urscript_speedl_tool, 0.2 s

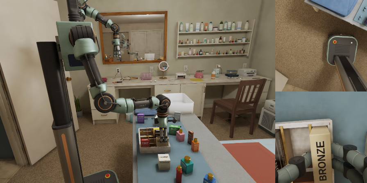R 131 540 758, 1 100 -3, 1 -3 -100, 21, tips 0 -18 145, 12 19 147, -12 20 147. L -184 91 1368, 0 100 0, 37 0 -93, 126, tips 0 75 145, 12 -74 147, -12 -74 147. Base. Camera 633, -1 30 95, 100 3 0

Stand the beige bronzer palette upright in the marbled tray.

speedl(in_tool([0.003, -0.004, 0.013, 0.00, 0.00, 0.00]), a=5) # right
rq_move(214) # right
set_thumb([0.000, -0.040, 0.010]) # right
set_index([0.000, 0.035, 0.010]) # right
set_middle([0.000, 0.031, 0.006]) # right
speedl(in_tool([0.000, 0.000, 0.000, 0.00, 0.00, 0.00]), a=5) # left
rq_move(0) # left
set_thumb([0.000, 0.000, 0.000]) # left
set_index([0.000, 0.000, 0.000]) # left
set_middle([0.000, 0.000, 0.000]) # left
set_base([0.000, 0.000, 0.00])
